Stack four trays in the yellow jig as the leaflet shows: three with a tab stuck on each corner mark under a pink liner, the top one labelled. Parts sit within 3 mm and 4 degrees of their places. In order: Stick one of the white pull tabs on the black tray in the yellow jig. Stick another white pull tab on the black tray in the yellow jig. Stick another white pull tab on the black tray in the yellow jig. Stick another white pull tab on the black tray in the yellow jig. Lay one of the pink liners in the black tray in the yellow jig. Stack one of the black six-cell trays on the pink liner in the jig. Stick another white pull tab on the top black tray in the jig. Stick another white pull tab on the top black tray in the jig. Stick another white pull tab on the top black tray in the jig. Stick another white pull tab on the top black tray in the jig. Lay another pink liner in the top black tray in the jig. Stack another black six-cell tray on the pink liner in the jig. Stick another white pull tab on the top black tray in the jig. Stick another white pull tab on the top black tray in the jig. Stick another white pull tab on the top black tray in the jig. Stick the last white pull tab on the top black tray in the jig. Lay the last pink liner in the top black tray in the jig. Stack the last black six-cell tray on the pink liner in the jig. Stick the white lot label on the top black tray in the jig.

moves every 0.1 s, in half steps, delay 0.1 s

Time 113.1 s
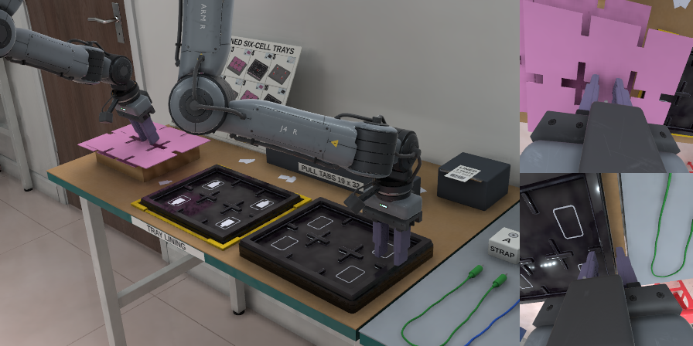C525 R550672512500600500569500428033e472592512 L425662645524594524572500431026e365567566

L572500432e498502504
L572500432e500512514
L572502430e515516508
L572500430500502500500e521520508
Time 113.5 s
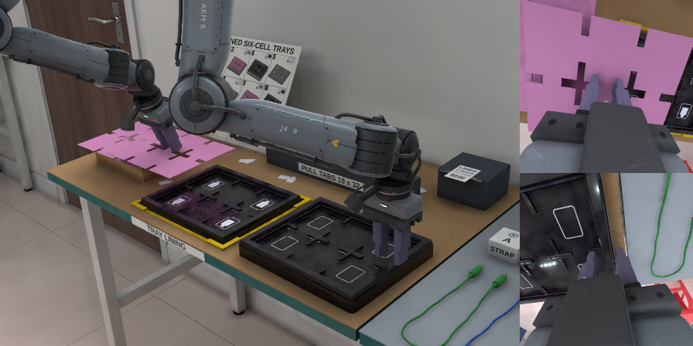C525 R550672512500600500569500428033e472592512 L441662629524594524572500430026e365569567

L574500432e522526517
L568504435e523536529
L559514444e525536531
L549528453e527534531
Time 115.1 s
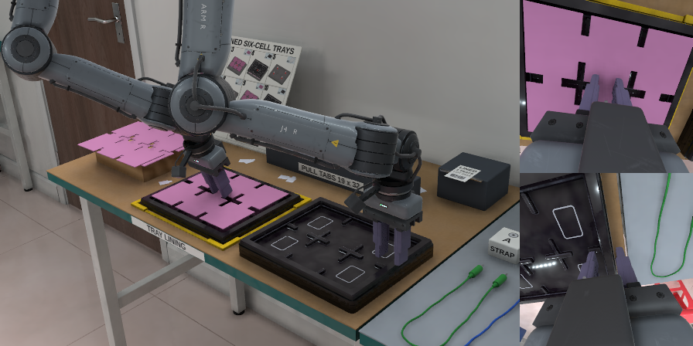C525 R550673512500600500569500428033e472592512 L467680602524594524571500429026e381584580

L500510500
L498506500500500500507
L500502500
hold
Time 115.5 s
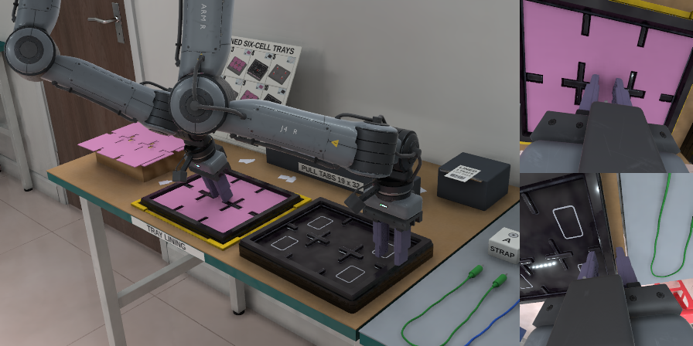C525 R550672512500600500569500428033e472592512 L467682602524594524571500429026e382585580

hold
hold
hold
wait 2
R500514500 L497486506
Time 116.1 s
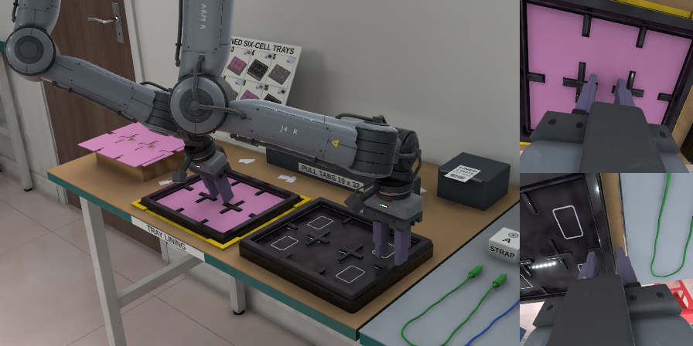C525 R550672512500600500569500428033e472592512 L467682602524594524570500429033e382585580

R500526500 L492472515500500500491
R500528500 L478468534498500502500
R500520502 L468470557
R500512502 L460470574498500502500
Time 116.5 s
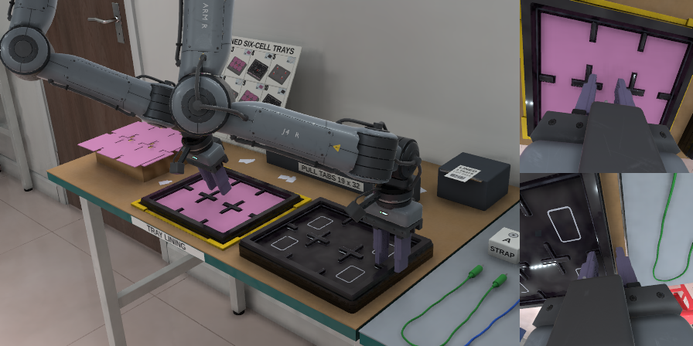C525 R550677512499600500569500428033e473591508 L464676607523594523570500429024e376584582

R500506502500500498468 L455470579496500504500
L455470581496500504500
L455470581498500504500
L455472581498498504500
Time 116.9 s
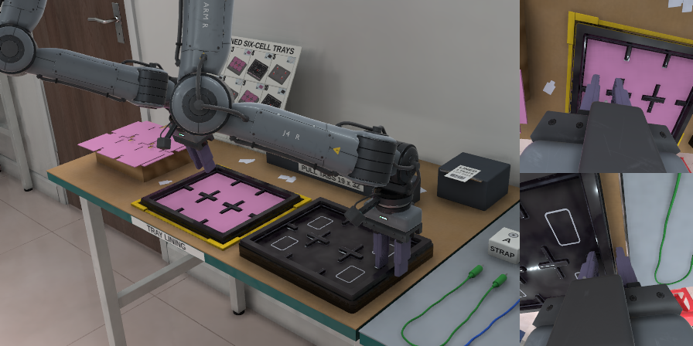C525 R550679512500600500569500428033e472591507 L455669625521596521570500429024e366583588

L455474579498498504500
L455480578498500504500
L457488580496500504500
L457492582
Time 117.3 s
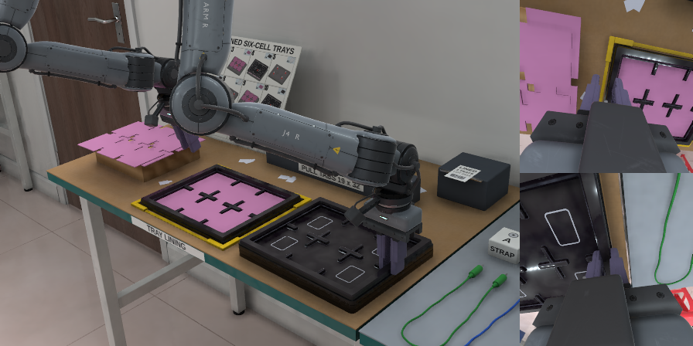C525 R550678512500600500569500428016e472591507 L445664643518597519571500429024e362582591

L454494585498500502500
L450496585496500504500
L454496583496500504500
L462498566
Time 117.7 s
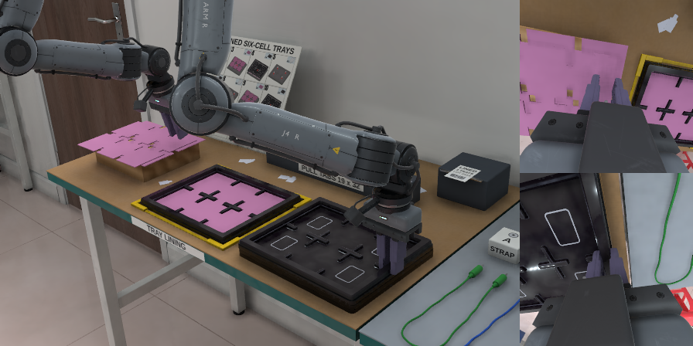C525 R550678512500600500569500428016e472591507 L435663662516597516571500430024e373585586

L473498547498500502500
L485500525
hold
L498500500
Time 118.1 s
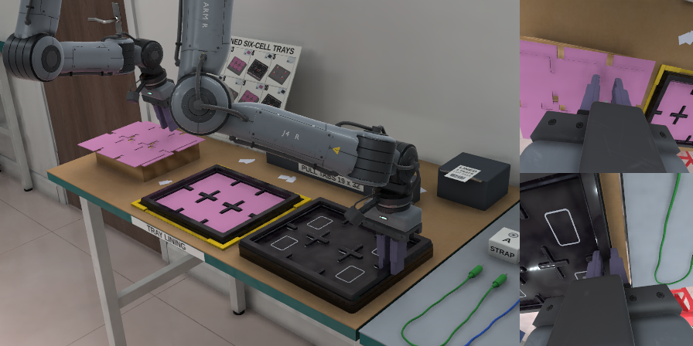C525 R550678512500600500569500428016e472591507 L431663671515598514571499430024e380587587

hold
hold
hold
R500494500
R498488500
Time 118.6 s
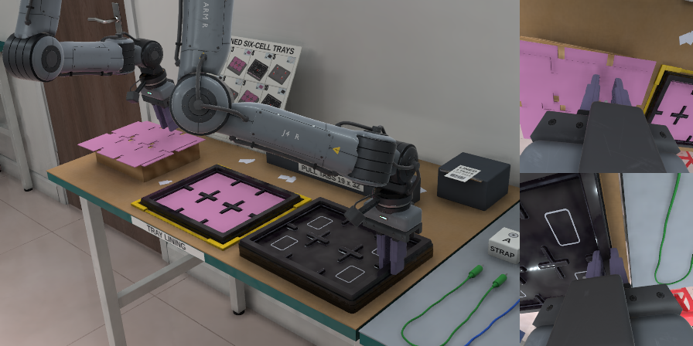C525 R550678512500600500569500428016e472591507 L430663671515598514571500430024e379587587

R500482500
R500480500
R493478507
R482480518
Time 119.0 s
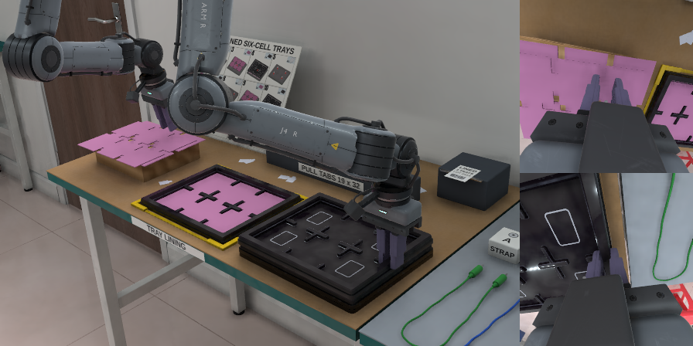C525 R550674512501600500569499428016e470592510 L430663671515598514571500430024e379587587

R464488536
R450492553
R439496562
R434500567
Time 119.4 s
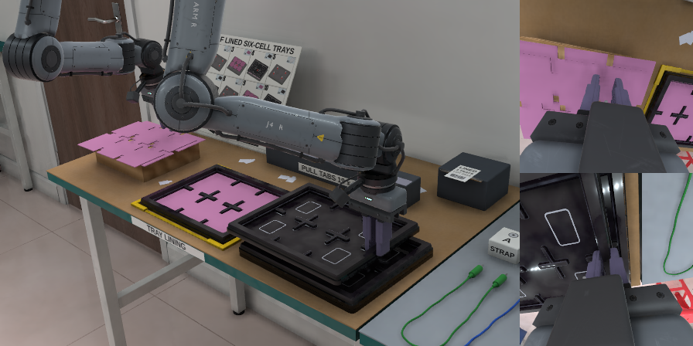C525 R542671521501600500569499427016e460589512 L430663671515598514571500430024e379587587

R432500569
R432500569
R432500571502498500500
R434500571
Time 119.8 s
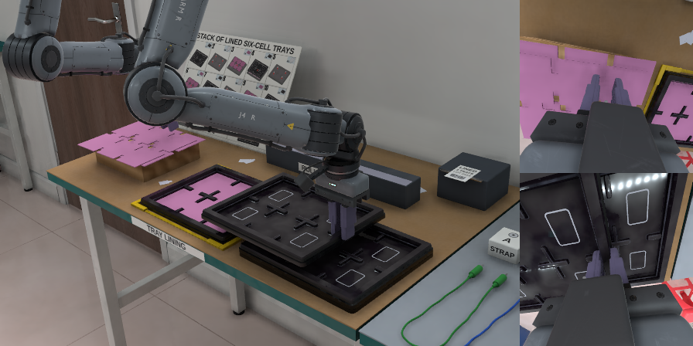C525 R527671537501600499569499427016e451583503 L430663671515598514571500430024e379587587

R434500571
R432500571
R430500571500498502500
R430500571
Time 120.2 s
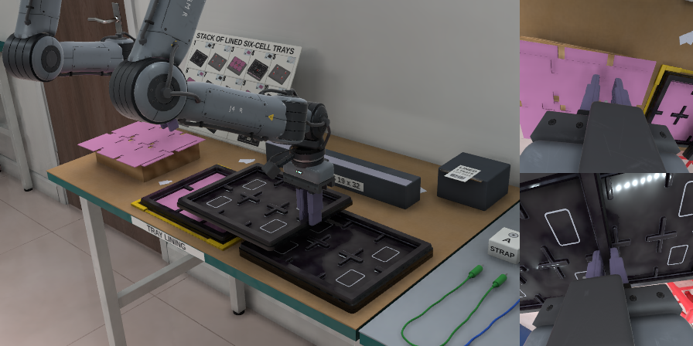C525 R512671553501600499569499428016e457579492 L430663671515598514571500430024e379587587

R432500571502498500500
R434504567
R439512562502498502500
R446520554
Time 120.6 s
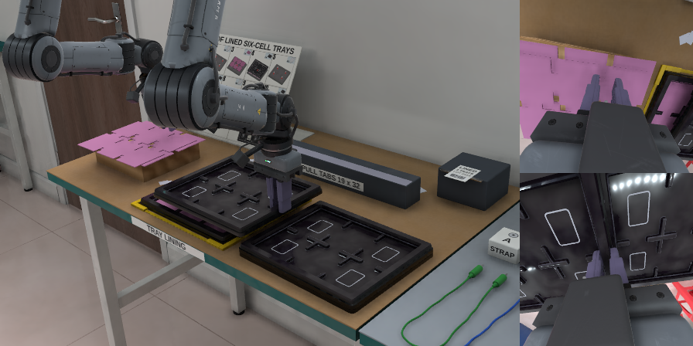C525 R498672568501600499570499429016e472583490 L430663671515598514571500430024e379587587

R459522540
R475516525
R489508513
hold
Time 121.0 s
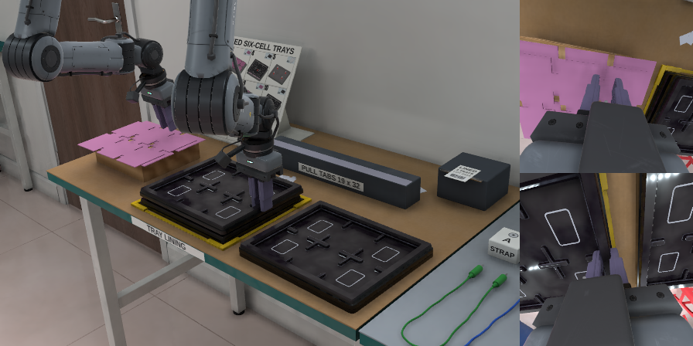C525 R490676575500600500570500429016e475586494 L430663671515598514571500430024e379587587

R498500500
hold
hold
hold
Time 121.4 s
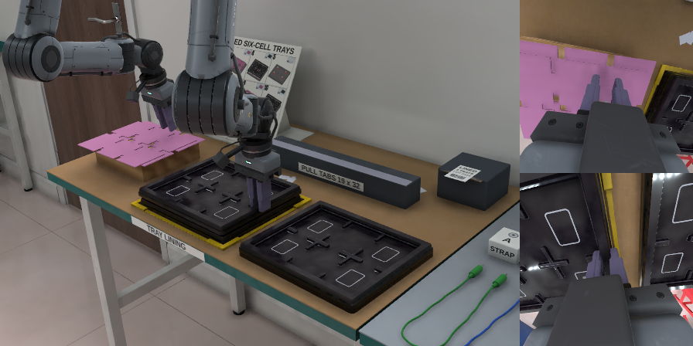C525 R490677576500600500570500429016e475586494 L430663671515598514571500430024e379587587

R500506500
R500512500
R500514500
R502514500
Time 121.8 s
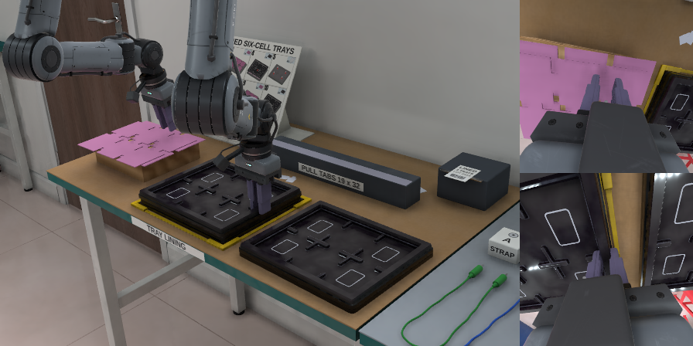C525 R490679575500600500570500429016e475586495 L430663671515598514571500430024e379587587

R502510500
R500508500500500500513
hold
hold
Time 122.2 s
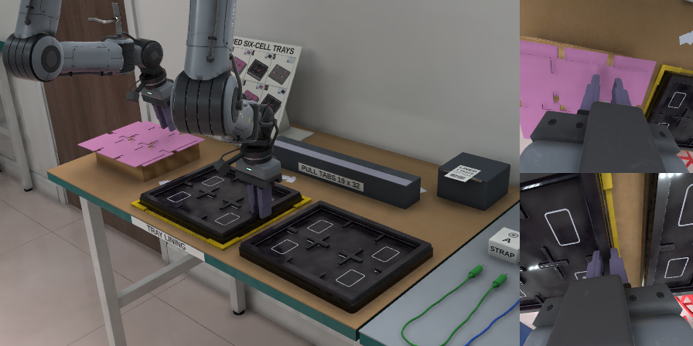C525 R490681576500600500570500429016e475587496 L430663671515598514571500430024e379587587

hold
hold
hold
hold
hold
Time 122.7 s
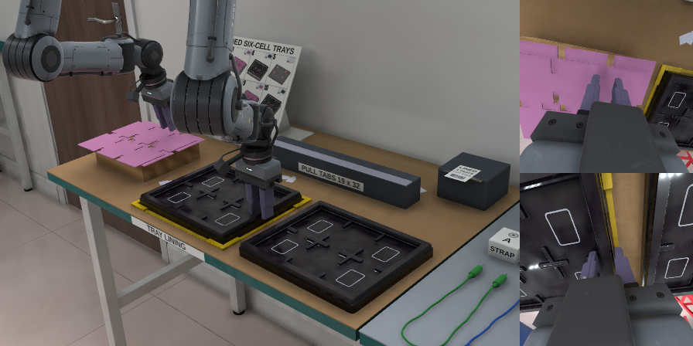C525 R490681576500600500570500429029e474587496 L430663671515598514571500430024e379587587

R504486504
R511470511
R527466525500502498500
R546470539502506498500
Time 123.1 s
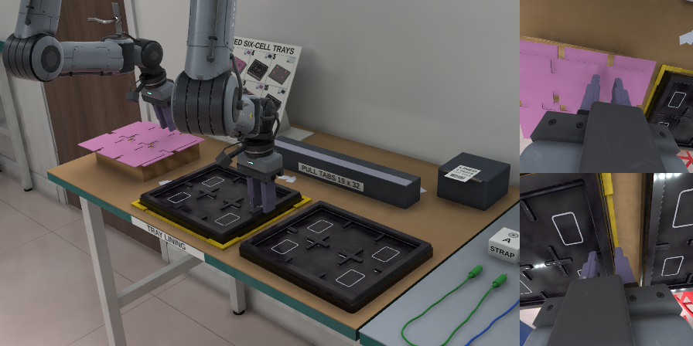C525 R493676578501600500570500429029e476587496 L430663670515598514571500430024e379587587

R560474555502508498500
R568478562502508498500
R575480567502508496500
R575480567502510496500
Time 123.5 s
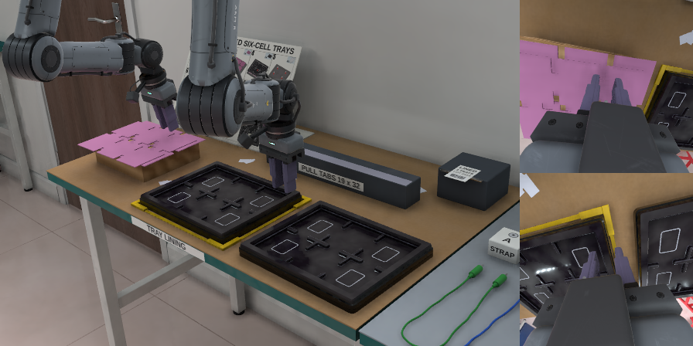C525 R508670591502600502565500424029e477592508 L430663671515598514571500430024e379587587

R575480567504510496500
R573482567504508496500
R571482564502508496500
R573484565502510496500
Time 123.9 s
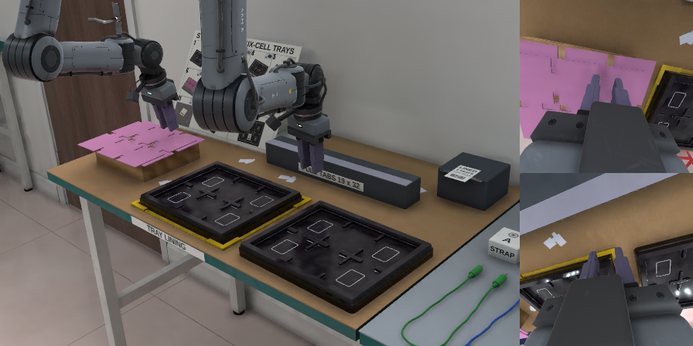C525 R525666605505600504560500420029e483596523 L430663671515598514571500430024e379587587

R573488567502510496500
R571494564503508494500
R573496567503508494500
R573500565502508496500
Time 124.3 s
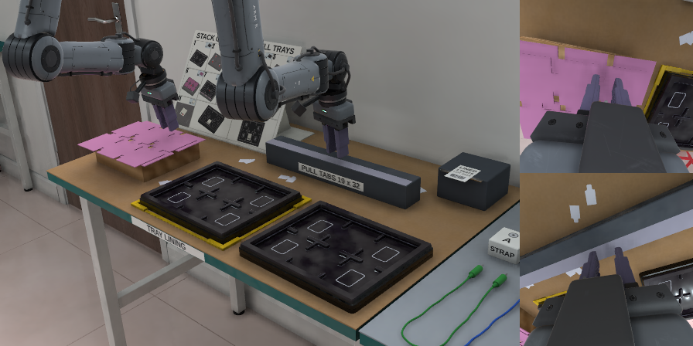C525 R541665620509599505554500416029e492596539 L430663671515598514571500430024e379587587

R564504557502508496500
R551516546502506496500
R540540537502506498500
R533558530502504498500
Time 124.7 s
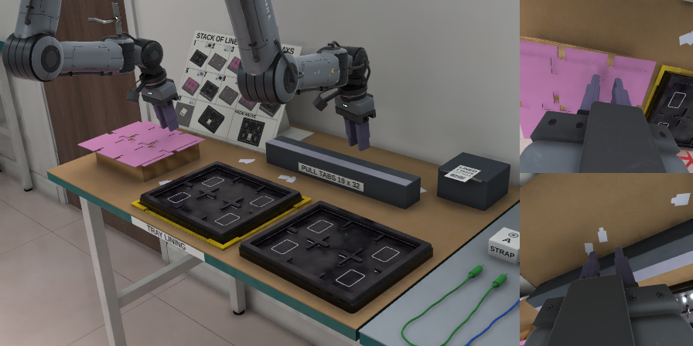C525 R553669630511599506550500413029e500593553 L430663671515598514571500430024e379587587

R524556523502502498500
R517546514502502498500
R509526507
hold
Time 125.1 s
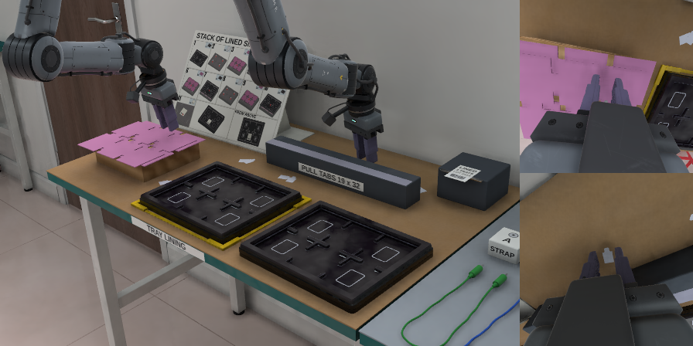C525 R557679634512599507548500413029e505590561 L430663671515598514571500430024e379587587

hold
R498502498
R500504500500500500497
R500518500500500500496
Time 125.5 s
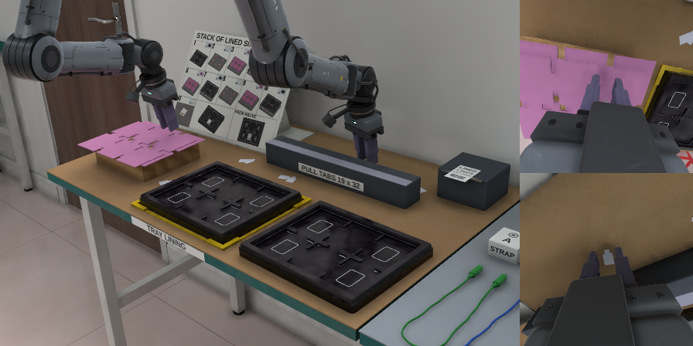C525 R557680634512599507548500413029e505590561 L430663671515598514571500430024e379587587

R500532500
R498528500500500500503
R498514500
R500506500
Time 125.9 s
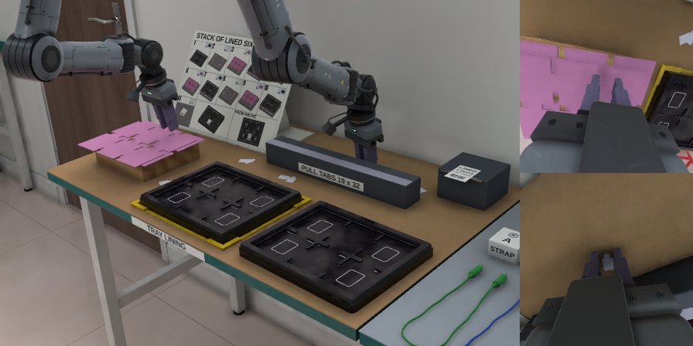C525 R557685634512599507548500412025e506589563 L430663671515598514571500430024e379587587

hold
R500504498500500500497
hold
hold
R500504498500500498496
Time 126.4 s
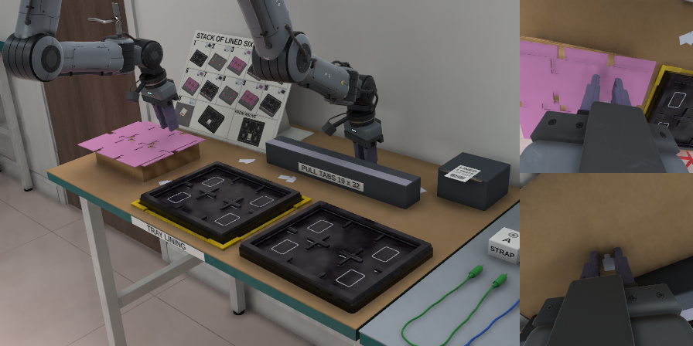C525 R557685634512599506548500412024e506589563 L431663671515598514571500430024e379587587

hold
R500504500500498500497
hold
R500504498500500500497
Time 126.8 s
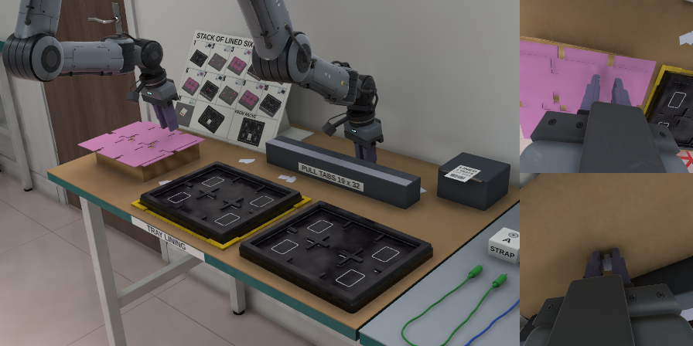C525 R557685634512599507549500413020e506589563 L430663671515598514571500430024e379587587

hold
hold
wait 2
R498504498507500489496
R498502498513500475509
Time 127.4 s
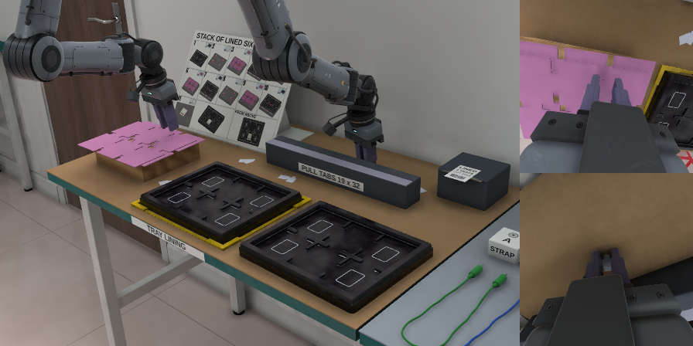C525 R558685634513599507549500413019e505590562 L431663671515598514571500430024e379587587

R496502496515500472500
R496502498515500474500
R496504498510500485500
R496504498
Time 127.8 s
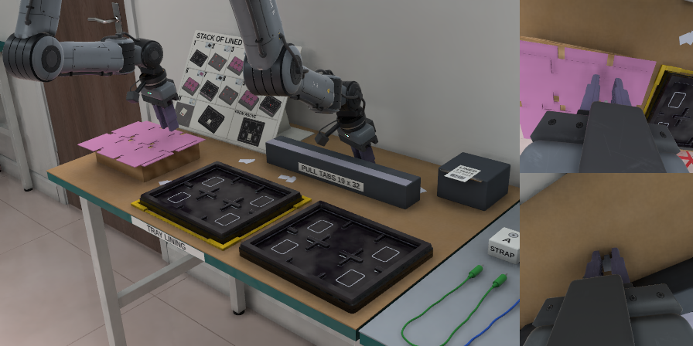C525 R557684634533593518549500413019e500593553 L431663671515598514571499430024e379587587

R498494498
R498478498
R494452495e501506470
R491430495
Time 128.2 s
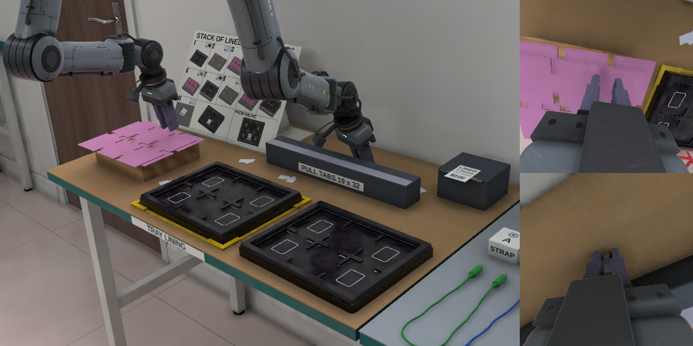C525 R557680634532593518549500413019e500594549 L430663671515598514571500430024e379587587

R487424490498498500500
R481428490498496502500
R470446483498496502500
R455468473500494502500
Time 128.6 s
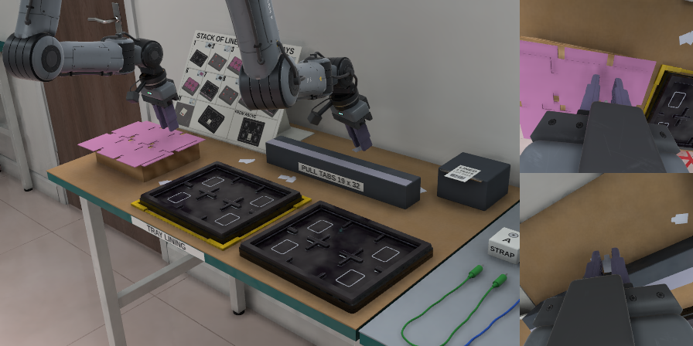C525 R553664632532593518550500414019e499595540 L430663671515598514571500430024e379587587

R436486461498492502500
R421496453498490504500
R415500450498490504500
R413502448498490504500
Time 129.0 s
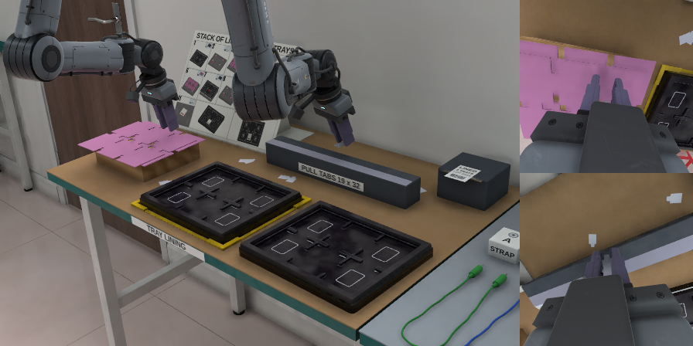C525 R538661623529594519556500417019e494596527 L430663671515598514571499430024e379587587

R419504451498490504500
R421508453498490504500
R421518455498490504500
R421528453496490504500
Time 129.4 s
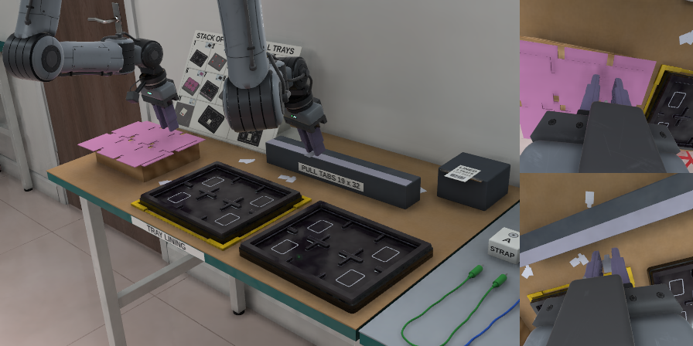C525 R520663612525595520562500422019e492594514 L430663671515598514571499430024e379587587

R419532451496490502500
R421530453498490502500
R426532456498492504500
R438532463498494504500
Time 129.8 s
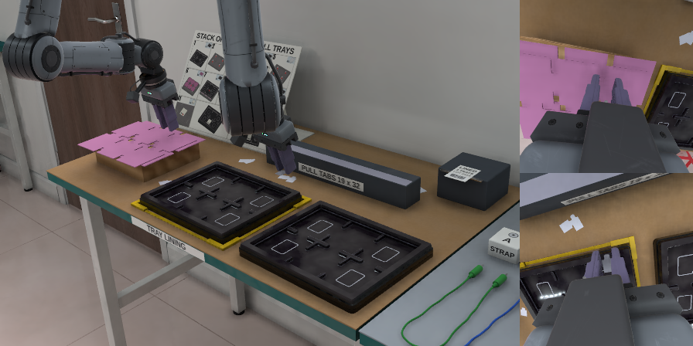C525 R502669602522596519568500427019e489592506 L430663671515598514571500430024e379587587

R458532475500494502500
R477530485
R491518495
hold
